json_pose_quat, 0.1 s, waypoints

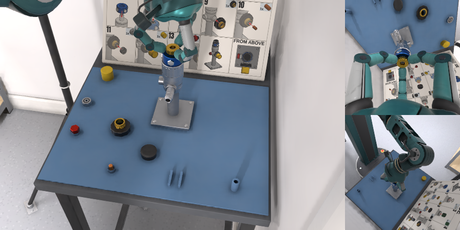R 559 -227 177, 1 0 -100, 75 66 0, 25, tips 0 -21 136, 19 11 136, -17 10 136. Base. Camera 14 -358 613, 65 16 -74, 23 -97 -1
{"arm": {"position": [0.559, -0.227, 0.177], "rotation": [0.003, 0.410, 0.912, 0.000], "gripper": 0.025, "thumb": [0.000, -0.021, 0.136], "index": [0.019, 0.011, 0.136], "middle": [-0.017, 0.010, 0.136]}, "base": [0.000, 0.000, 0.000]}

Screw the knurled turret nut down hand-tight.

{"arm": {"position": [0.558, -0.226, 0.177], "rotation": [-0.001, 0.014, 1.000, 0.003], "gripper": 0.031, "thumb": [0.000, -0.023, 0.135], "index": [0.021, 0.012, 0.135], "middle": [-0.019, 0.011, 0.136]}}
